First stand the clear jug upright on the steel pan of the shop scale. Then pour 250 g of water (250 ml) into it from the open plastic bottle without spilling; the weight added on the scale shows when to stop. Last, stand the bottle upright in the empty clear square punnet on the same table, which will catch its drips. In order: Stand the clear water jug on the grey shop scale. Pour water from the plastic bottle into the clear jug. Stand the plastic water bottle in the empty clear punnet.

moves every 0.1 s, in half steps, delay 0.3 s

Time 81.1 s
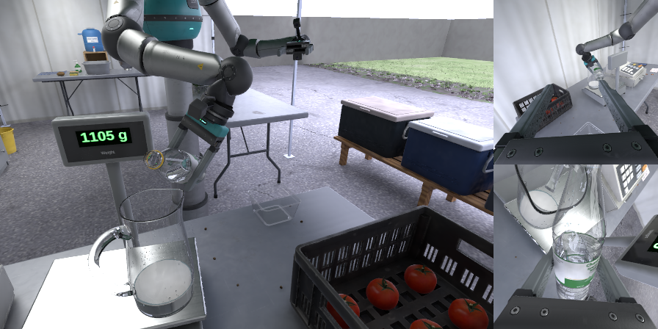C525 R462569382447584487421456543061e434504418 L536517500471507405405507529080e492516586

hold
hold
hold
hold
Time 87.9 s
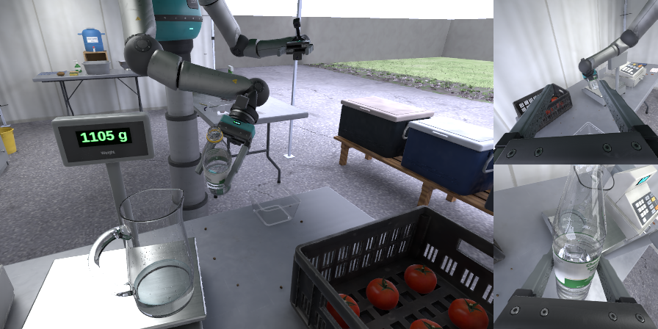C525 R481574393461566436408476532061e440513429 L536517500471507405405507529080e492516586

R554508568483470490500
R554506568483470490500
R554506568483470490500
R555506570483470490500
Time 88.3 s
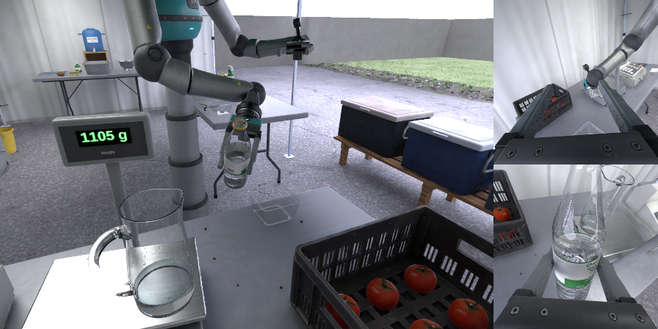C525 R493576408482558421402486512061e443518436 L536517500471507405405507529080e492516586

R556506572483470490500
R555504570483470490500
R555504570483468490500
R555504570483470490500
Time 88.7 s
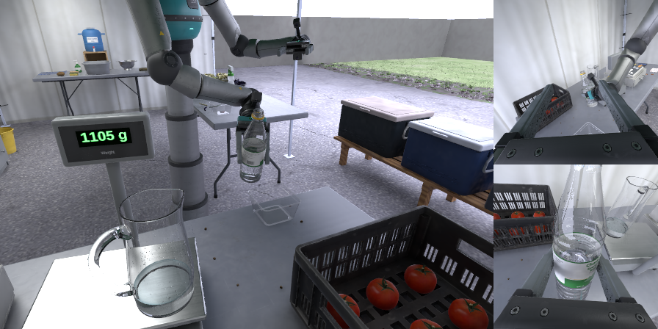C525 R505578423506547412401494491061e447521445 L536517500471507405405507529080e492516586

R553506571485472491500
R546504563486474493500
R536502550489478494500
R525502533493486494500
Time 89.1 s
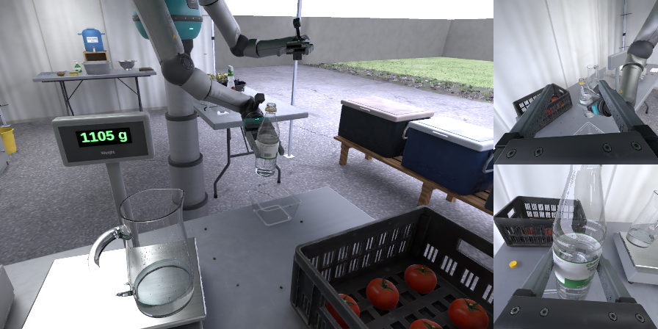C525 R518579438529533410405499469061e453523457 L536517500471507405405507529080e492516586

R515502520497492497500
R508500510497496499500
hold
R500500500
